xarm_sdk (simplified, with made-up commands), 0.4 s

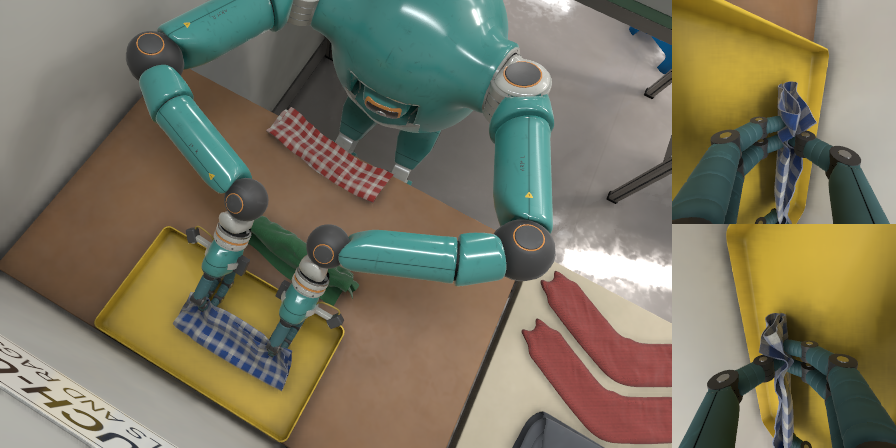R 707 -85 849, 75 -1 -66, -66 2 -75, 0, tips 0 -6 142, 12 6 144, -12 7 144. L 710 72 851, 76 -1 -65, 65 -1 76, 0, tips 0 8 143, 12 -6 144, -12 -5 144. Base. Camera 709 138 1669, -31 -10 -95, -49 87 7
right.set_servo_cartesian([707.2, -84.6, 849.4, -131.7, 0.6, -91.2])
right.set_gripper_position(0)
right.move_thumb(0.0, -5.9, 141.9)
right.move_index(11.5, 6.5, 144.0)
right.move_middle(-11.5, 6.8, 144.2)
left.set_servo_cartesian([710.1, 72.2, 850.9, 130.6, -0.2, 89.0])
left.set_gripper_position(0)
left.move_thumb(0.0, 7.6, 143.1)
left.move_index(11.5, -6.1, 144.0)
left.move_middle(-11.5, -5.5, 144.2)
base.move(0.0, 0.0, 0.0)

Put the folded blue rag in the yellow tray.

right.set_servo_cartesian([709.0, -84.2, 836.7, -140.1, 0.8, -91.4])
right.move_thumb(0.0, 10.9, 132.2)
right.move_index(11.5, -7.5, 137.0)
right.move_middle(-11.5, -8.1, 137.2)
left.set_servo_cartesian([711.6, 71.3, 838.4, 139.0, -0.5, 89.0])
left.move_thumb(0.0, -12.0, 132.0)
left.move_index(11.5, 7.1, 137.2)
left.move_middle(-11.5, 7.7, 137.4)
base.move(-0.2, 0.1, 0.0)
